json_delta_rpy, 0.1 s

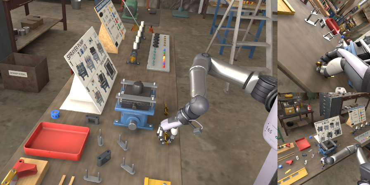R 487 -124 17, 0 0 -100, 95 -31 0, 9, tips 12 26 104, 20 48 105, 4 48 105, -8 36 47. Base. Camera 805 552 677, -23 -82 -52, -97 22 8

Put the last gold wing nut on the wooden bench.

{"arm": {"grip": 0.15, "thumb": {"thumb_x": -0.1, "thumb_y": -1.5, "thumb_z": 0.0}, "index": {"index_x": 0.4, "index_y": 2.1, "index_z": -0.3}, "middle": {"middle_x": 0.0, "middle_y": 1.0, "middle_z": -0.1}}}
